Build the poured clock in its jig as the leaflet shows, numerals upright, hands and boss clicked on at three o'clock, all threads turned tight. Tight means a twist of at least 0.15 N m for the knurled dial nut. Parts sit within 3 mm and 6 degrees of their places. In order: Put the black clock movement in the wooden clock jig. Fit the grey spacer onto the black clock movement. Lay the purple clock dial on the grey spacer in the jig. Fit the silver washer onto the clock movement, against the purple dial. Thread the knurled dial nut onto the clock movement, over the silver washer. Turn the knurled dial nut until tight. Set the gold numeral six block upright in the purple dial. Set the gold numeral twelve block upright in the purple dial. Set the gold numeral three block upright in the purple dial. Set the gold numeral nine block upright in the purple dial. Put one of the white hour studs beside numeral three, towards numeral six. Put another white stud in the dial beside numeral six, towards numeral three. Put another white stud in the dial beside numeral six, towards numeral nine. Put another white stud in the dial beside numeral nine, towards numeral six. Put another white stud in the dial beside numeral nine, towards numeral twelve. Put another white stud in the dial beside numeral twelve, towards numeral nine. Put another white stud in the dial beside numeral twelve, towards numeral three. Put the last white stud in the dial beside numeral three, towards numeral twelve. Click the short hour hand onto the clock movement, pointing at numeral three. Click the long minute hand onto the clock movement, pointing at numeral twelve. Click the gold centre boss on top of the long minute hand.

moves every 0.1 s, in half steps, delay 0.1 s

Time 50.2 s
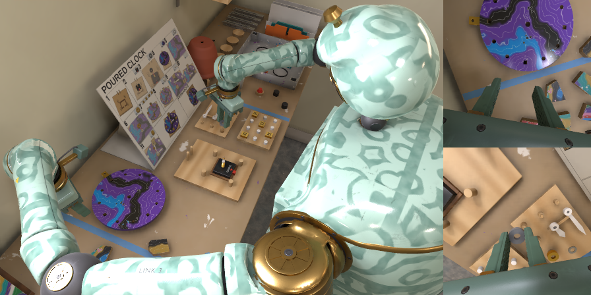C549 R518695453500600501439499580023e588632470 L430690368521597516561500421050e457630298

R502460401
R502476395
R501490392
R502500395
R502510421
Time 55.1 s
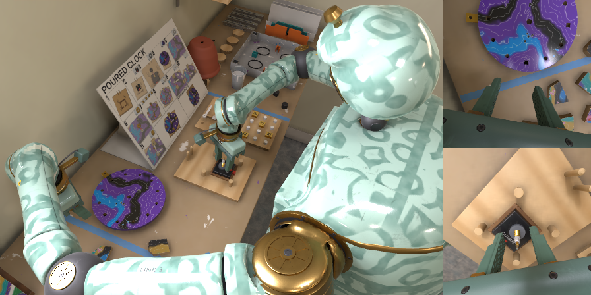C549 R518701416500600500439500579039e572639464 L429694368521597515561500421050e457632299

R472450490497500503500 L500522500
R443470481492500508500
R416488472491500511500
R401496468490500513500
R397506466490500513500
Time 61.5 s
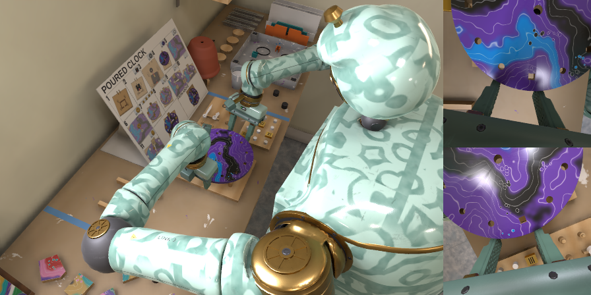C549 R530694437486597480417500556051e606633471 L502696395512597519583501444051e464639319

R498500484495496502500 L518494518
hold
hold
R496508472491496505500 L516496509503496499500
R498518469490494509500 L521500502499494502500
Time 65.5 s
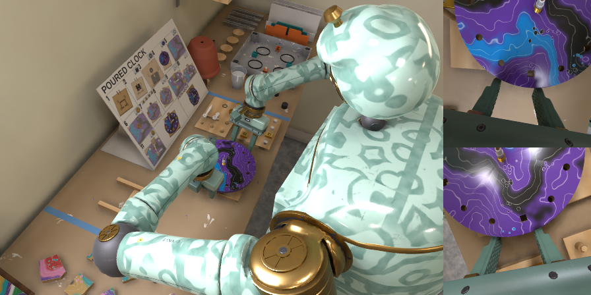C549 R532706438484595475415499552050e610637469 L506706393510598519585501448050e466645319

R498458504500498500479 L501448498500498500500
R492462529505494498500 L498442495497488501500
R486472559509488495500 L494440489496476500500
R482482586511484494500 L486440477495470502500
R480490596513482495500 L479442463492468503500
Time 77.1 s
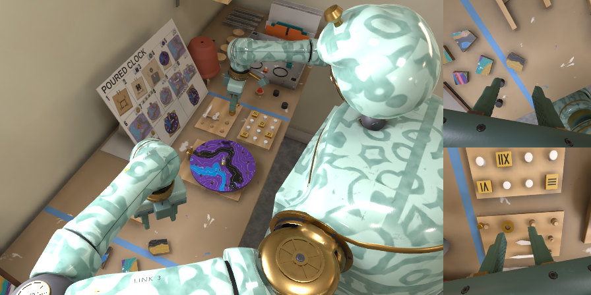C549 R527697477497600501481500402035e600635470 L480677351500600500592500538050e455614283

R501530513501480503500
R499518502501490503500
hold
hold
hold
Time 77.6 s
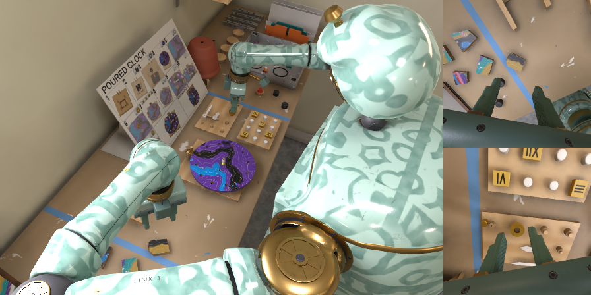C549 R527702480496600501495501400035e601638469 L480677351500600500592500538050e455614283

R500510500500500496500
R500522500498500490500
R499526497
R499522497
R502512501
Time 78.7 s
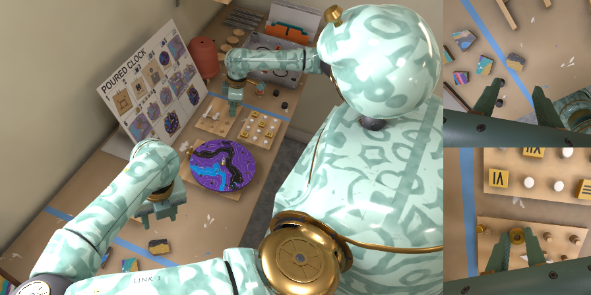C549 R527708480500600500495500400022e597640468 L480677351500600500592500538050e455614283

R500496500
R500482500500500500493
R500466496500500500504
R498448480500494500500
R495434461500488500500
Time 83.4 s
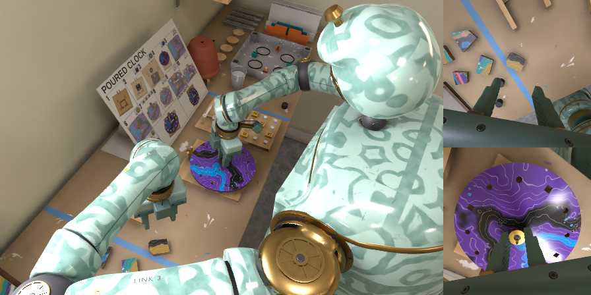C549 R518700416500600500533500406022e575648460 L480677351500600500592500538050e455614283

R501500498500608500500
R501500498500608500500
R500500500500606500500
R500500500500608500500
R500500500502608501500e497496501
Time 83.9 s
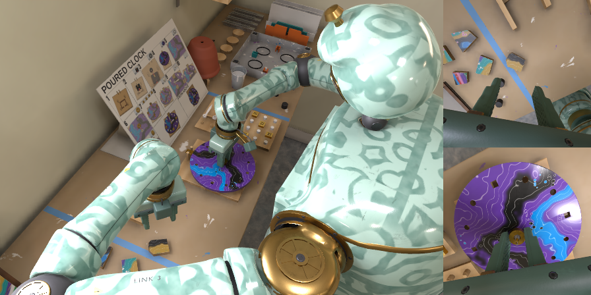C549 R518700416500600500438500421023e575645462 L480677351500600500592500538050e455614283

R500500500502608501500
R500500500500610500500
R500500500500610500500
R500500500500608500500
R500500500502608501500
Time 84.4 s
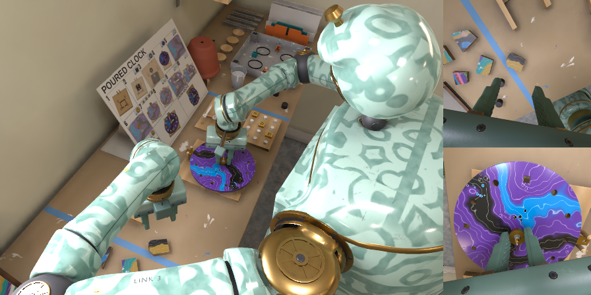C549 R518700416500600500401500513023e574642463 L480677351500600500592500538050e455614283

R500500500502608501500
R500500500500608500500e499496502
R500500500500608500500
R500500500502608501500
R501500498502608501500
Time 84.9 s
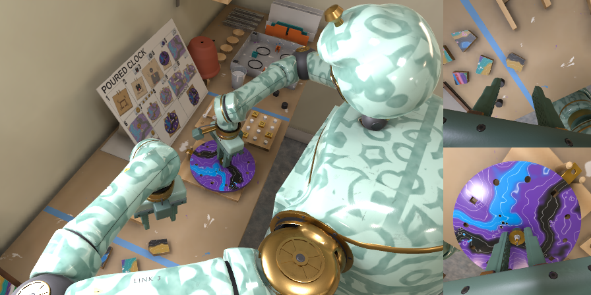C549 R518700416500600500459500591023e573640463 L480677351500600500592500538050e455614283

R501500498499608502500
R501500498499608502500
R501500498500608500500
R501500498500610500500e497498501
R501500498500608500500
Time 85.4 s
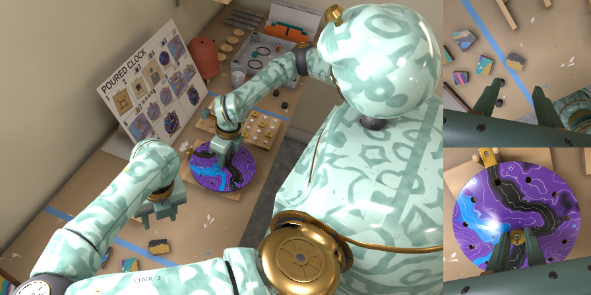C549 R518700416500600500557500582023e572637464 L480677351500600500592500538050e455614283

R501500498499608502500
R501500498499602502500
R501500498500564500500
hold
hold
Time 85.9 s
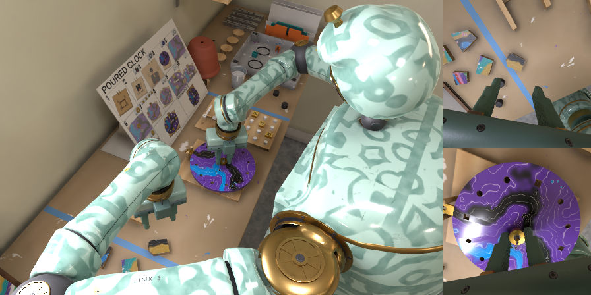C549 R518700416500600500598500517023e571636465 L480677351500600500592500538050e455614283

hold
R501500498500500500510
R501500498500500500509
hold
hold
R500498500500474500500
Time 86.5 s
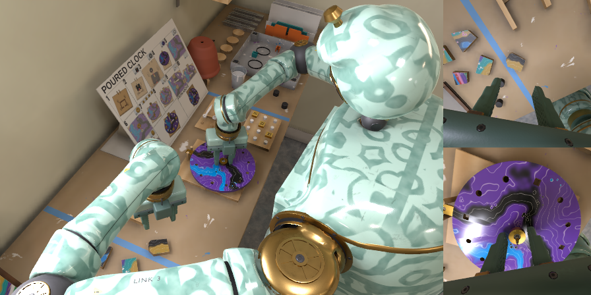C549 R518700416500600500599500517032e571636464 L480677351500600500592500538050e455614283

R500498500500428500500
R500500500500396500500
R500500500500386500500e508514497
R500498500498384499500
R502500501498386499500
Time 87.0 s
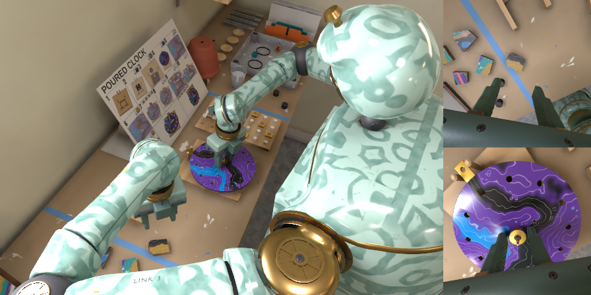C549 R518700416500600500566500575032e572637464 L480677351500600500592500538050e455614283

R502500501500386500500
R501500498500386500500
R501498498500386500500
R500498500500386500500e504514495
R500500500500386500500
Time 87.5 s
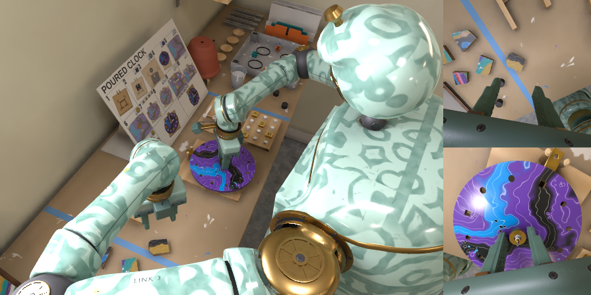C549 R518700416500600500465500594032e573639464 L480677351500600500592500538050e455614283

R500500500500386500500
R500498500500386500500
R503500499500386500500
R503500499500386500500
R500500500500384500500e504514495
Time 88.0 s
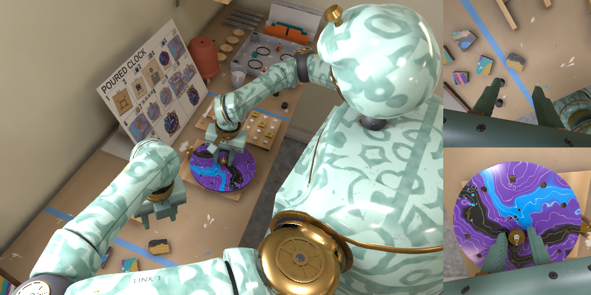C549 R518700416500600500401500513032e574642463 L480677351500600500592500538050e455614283

R500498500500384500500
R500498500500386500500
R503500499500388500500
R503500499500386500500
R500500500500386500500e505514493
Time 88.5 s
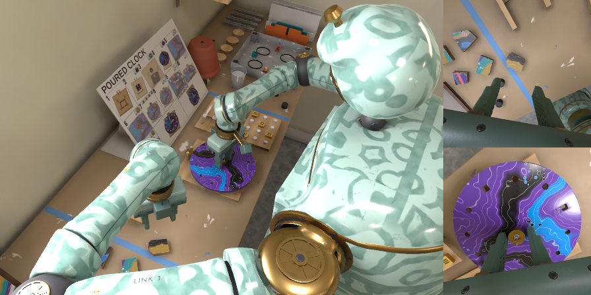C549 R518700416500600500442500418032e574645462 L480677351500600500592500538050e455614283

R500500500498386499500
R502500501498386499500
R500498500500386500500
R500498500500388500500e503514493
R500500500500386500500
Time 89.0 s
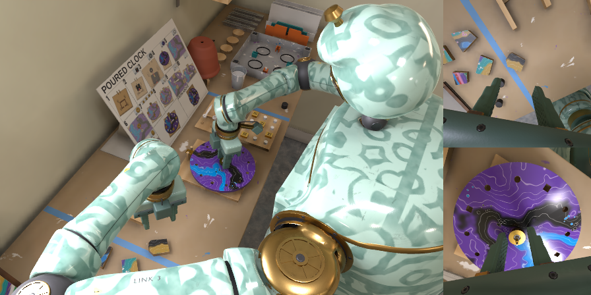C549 R518700416500600500544500410032e575647460 L480677351500600500592500538050e455614283

R501500498500412500500
R501498498500456500500
hold
hold
R500500500500500500489
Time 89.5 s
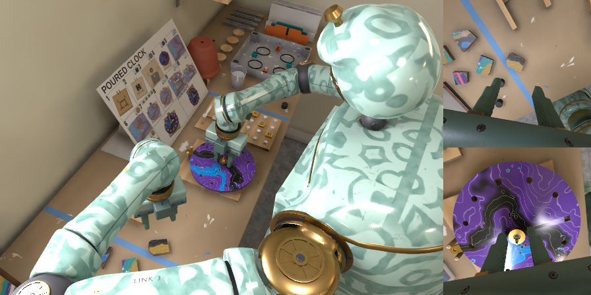C549 R518700416500600500589500453032e576649459 L480677351500600500592500538050e455614283

hold
hold
hold
R500500500500508500500
R500500500500548500496
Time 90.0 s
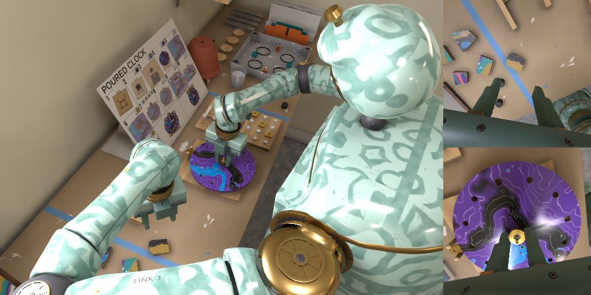C549 R518700416500600500588500453023e576649459 L480677351500600500592500538050e455614283

R502500501500592500500
R502500501502612501500
R503500499502614501500
R501500498502612501500e499496502
R501500498500614500500
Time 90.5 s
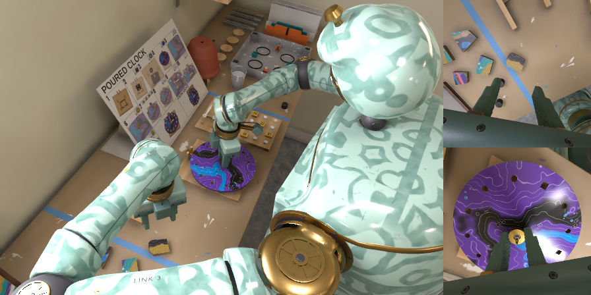C549 R518700416500600500519500402023e575647461 L480677351500600500592500538050e455614283

R501500498499616502500
R501500498502614501500
R501500498500614500500
R501500498500612500500
R501500498500614500500
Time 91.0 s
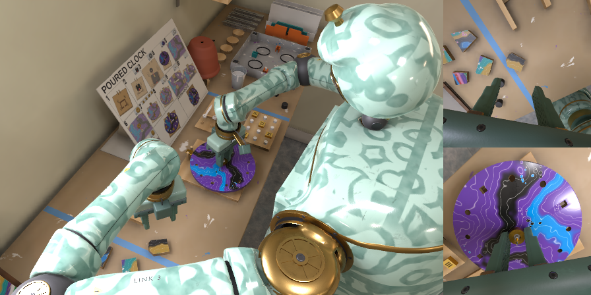C549 R518700416500600500423500437023e574644462 L480677351500600500592500538050e455614283

R501500498500616500500
R501500498500616500500e499498502
R501500498500614500500
R499500497500612500500
R499500497500614500500
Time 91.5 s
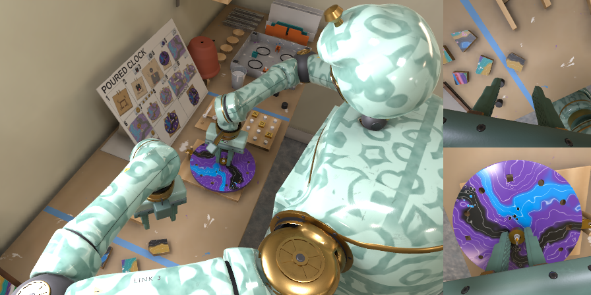C549 R518700416500600500408500538023e574642463 L480677351500600500592500538050e455614283

R499500497500616500500
R499500497500614500500
R498500499500614500500
R498500499502614501500e497496501
R498500499502614501500
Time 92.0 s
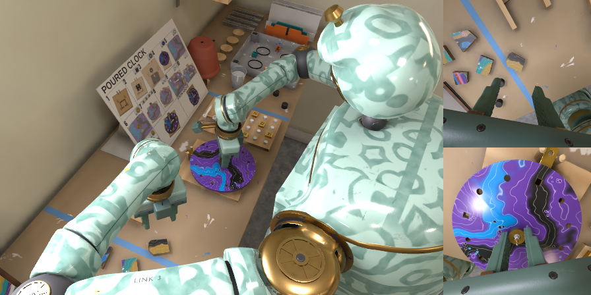C549 R518700416500600500491500600023e573639464 L480677351500600500592500538050e455614283

R498500499499614502500
R498500499499614502500
R498500499502614501500
R500500500502612501500
R500500500501606503500
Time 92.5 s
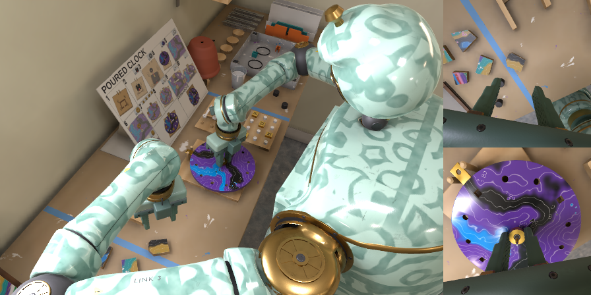C549 R518700416500600500583499555023e571637464 L480677351500600500592500538050e455614283

R500500500500566500500
R500500500500524500500
hold
hold
R500500500500498500510
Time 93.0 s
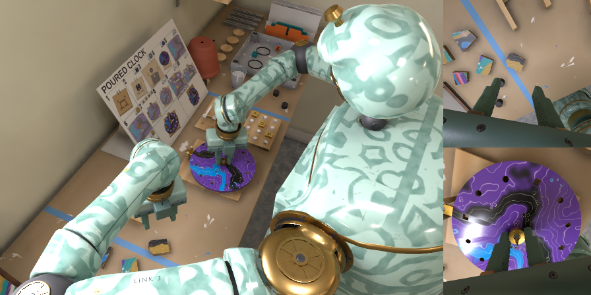C549 R518700416500600500598500518023e571636464 L480677351500600500592500538050e455614283

R500500500500500500509
R500498500500492500500
R500498500500452500500e505510498
R500498500500408500500
R501500498500390500500
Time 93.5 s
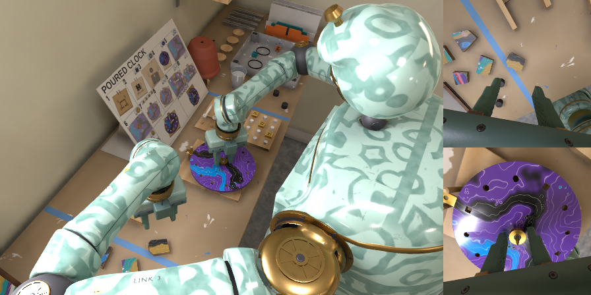C549 R518700416500600500591500542032e571636464 L480677351500600500592500538050e455614283

R503500499500386500500
R500500500500386500500
R500498500500386500500
R501500498498386499500e503512497
R503500499499386497500
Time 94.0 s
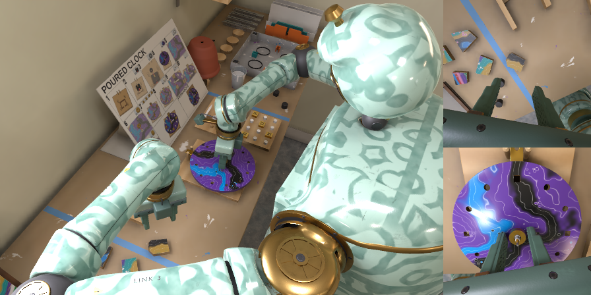C549 R518700416499600500507500600032e572638464 L480677351500600500592500538050e455614283

R502500501500386500500
R500498500500386500500
R500500500500386500500e504512495
R500500500500386500500
R500500500500384500500
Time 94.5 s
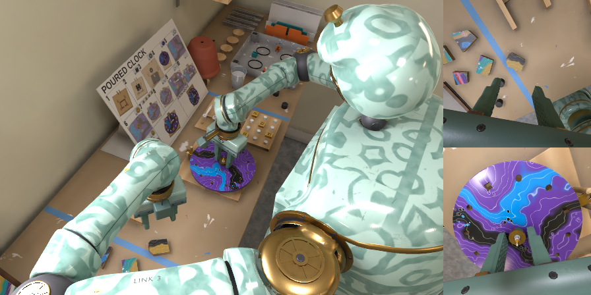C549 R518700416500600500415500553032e573641463 L480677351500600500592500538050e455614283

R501498498500386500500
R501498498500386500500
R502500501500386500500e506514496
R502500501500384500500
R500500500500386500500
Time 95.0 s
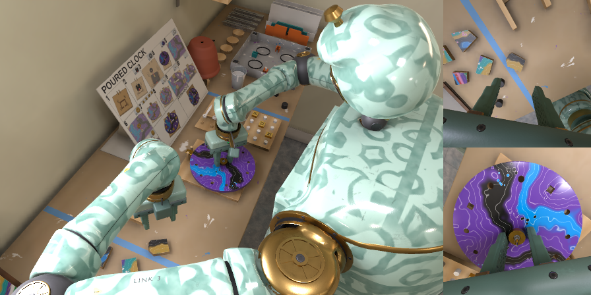C549 R518700416500600500413500450032e574644462 L480677351500600500592500538050e455614283

R500498500498386499500
R500498500498388499500
R502500501500388500500e507514494
R503500499500386500500
R501500498500386500500
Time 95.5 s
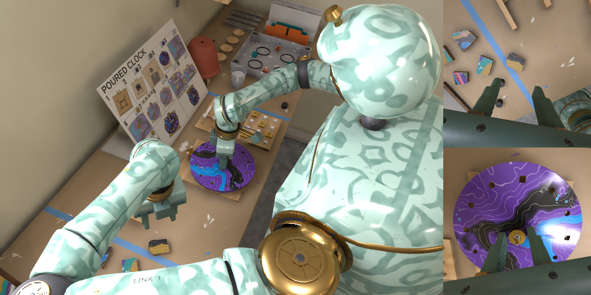C549 R518700416501600500502500400032e575646461 L480677351500600500592500538050e455614283

R501500498498384499500
R500500500498386499500
R500498500500392500500e507514494
R500498500500434500500
R500500500500476500500
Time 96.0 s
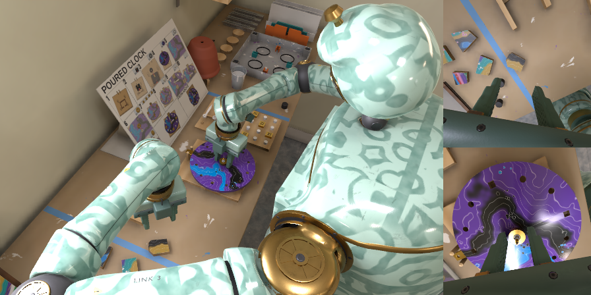C549 R518700416500600500586500450032e576649460 L480677351500600500592500538050e455614283

R500500500
hold
R503498499500502500489
hold
R500500500500508500500
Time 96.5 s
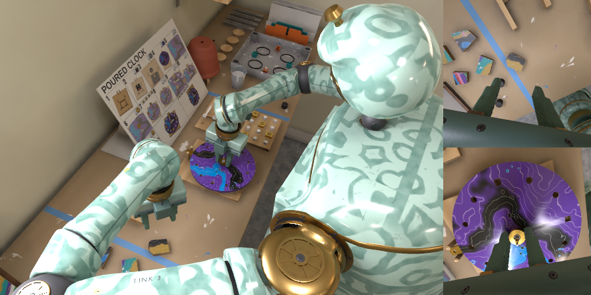C549 R518700416500600500588500453023e576649459 L480677351500600500592500538050e455614283

R500500500500548500500
R500500500500590500496
R500500500502610501500
R500500500502614501500
R500500500501614503500
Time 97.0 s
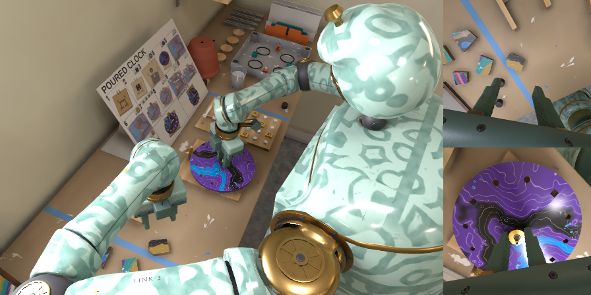C549 R518700416501600500540500408023e575648460 L480677351500600500592500538050e455614283

R501500498501614503500
R501500498500614500500e499496502
R501500498500616500500
R501500498500616500500
R501500498500616500500
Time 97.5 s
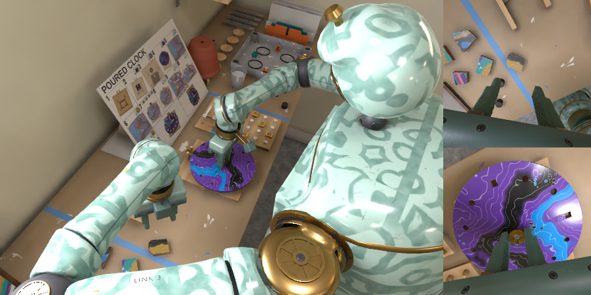C549 R518700416500600500438500422023e575645461 L480677351500600500592500538050e455614283

R501500498500614500500
R501500498500614500500
R501500498500614500500
R501500498500614500500e497496501
R501500498500614500500
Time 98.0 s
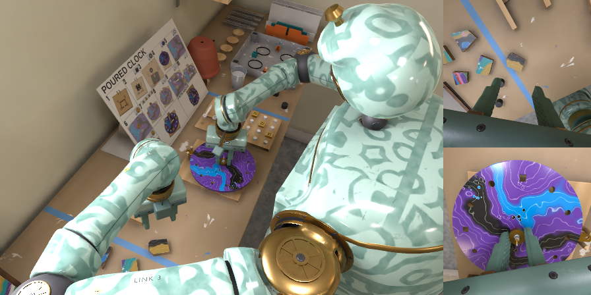C549 R518700416500600500402500518023e574642463 L480677351500600500592500538050e455614283

R501500498500614500500
R499500497500614500500
R499500497500616500500
R498500499500614500500
R498500499500614500500e497496501
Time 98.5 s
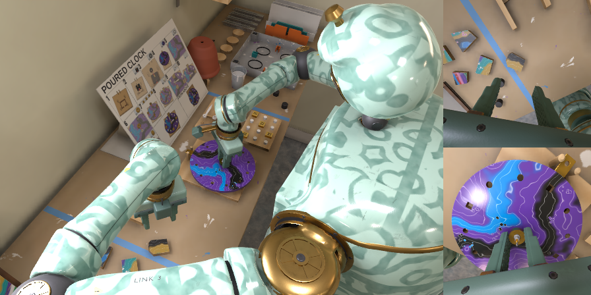C549 R518700416500600500470500595023e573640463 L480677351500600500592500538050e455614283

R500500500502614501500
R500500500502614501500
R500500500500616500500
R500500500500616500500
R500500500502614501500
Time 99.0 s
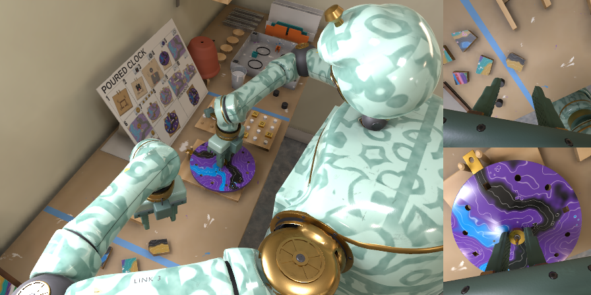C549 R518701416500600500570500571023e572638464 L480677351500600500592500538050e455614283

R500500500502608501500e498498499
R500500500500568500500
hold
hold
hold
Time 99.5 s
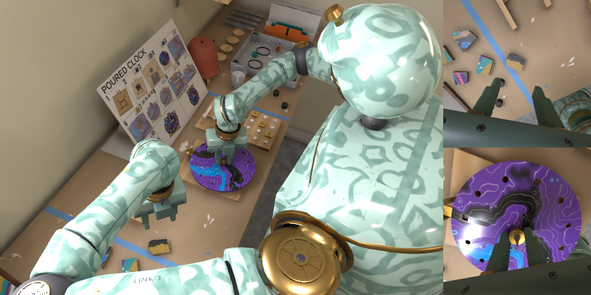C549 R518701416500600500599500517023e571637464 L480677351500600500592500538050e455614283

R500498500500500500510
R500498500500500500509
hold
hold
R501500498500474500500
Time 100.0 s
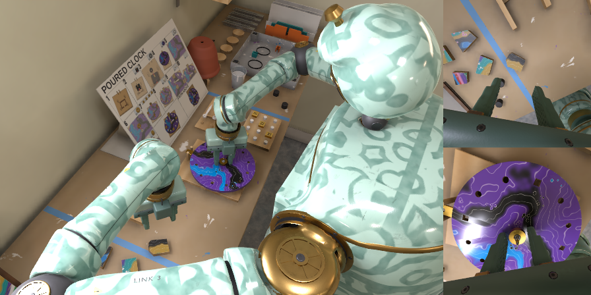C549 R518700416500600500599500517032e571637464 L480677351500600500592500538050e455614283

R501500498500428500500
R500500500500396500500
R502500501500388500500
R502500501500386500500
R500498500500386500500
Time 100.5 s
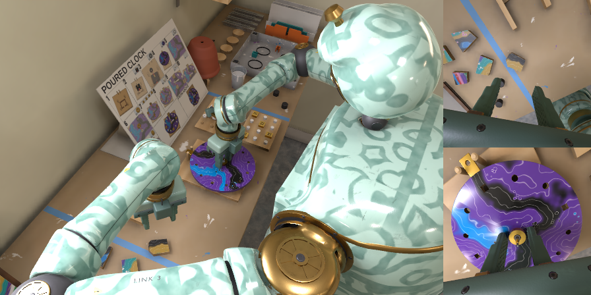C549 R518701416500600500558500582032e572638464 L480677351500600500592500538050e455614283

R500498500498386499500e505514498
R501500498498386499500
R500500500500386500500
R500498500500386500500
R503500499500388500500
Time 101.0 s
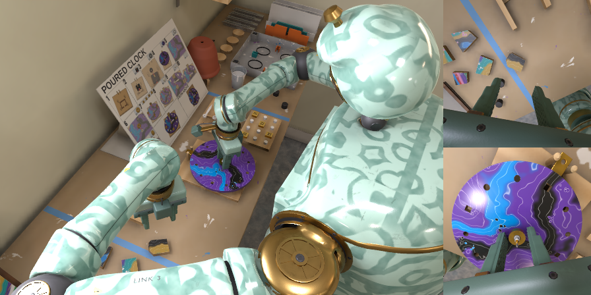C549 R518700416500600500455500589032e573640463 L480677351500600500592500538050e455614283

R503500499500386500500
R500500500500386500500
R500498500500386500500e505514493
R500500500500386500500
R501500498500386500500
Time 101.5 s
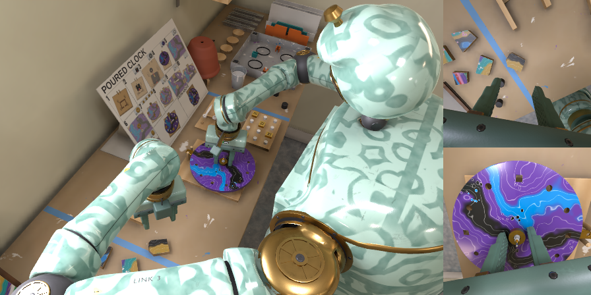C549 R518700416500600500400500503032e574643462 L480677351500600500592500538050e455614283

R501500498500386500500
R500498500500386500500
R502498501500386500500
R502500501500386500500e506514496
R500500500498384499500
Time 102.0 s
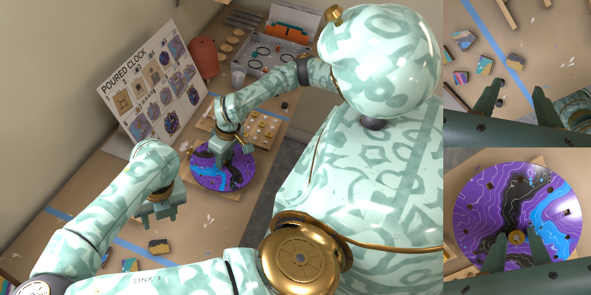C549 R518700416500600500450500413032e574644462 L480677351500600500592500538050e455614283

R500500500498386499500
R500498500500388500500
R503498499500386500500
R503500499500386500500e507514494
R500500500498386499500
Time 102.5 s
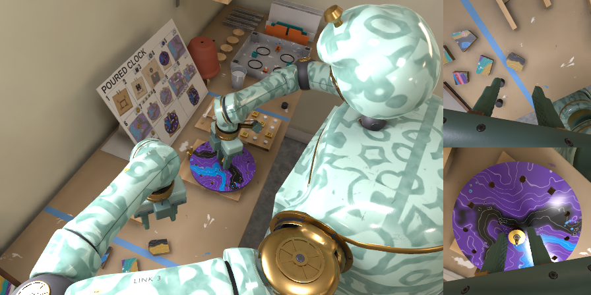C549 R518700416500600500553500415032e575647461 L480677351500600500592500538050e455614283

R500500500498412499500
R501500498500458500500
hold
R500498500500500500500
hold
hold
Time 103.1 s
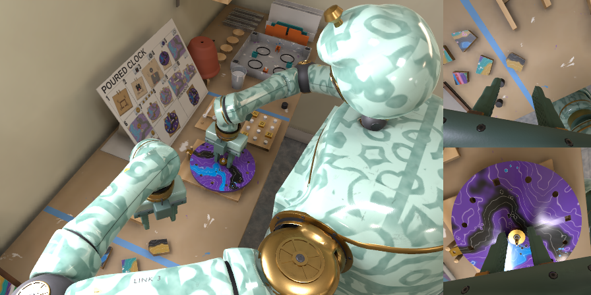C549 R518701416500600500588500452032e576649460 L480677351500600500592500538050e455614283

R500500500500500500489
hold
hold
hold
R501500498500526500496
R501500498502572501500
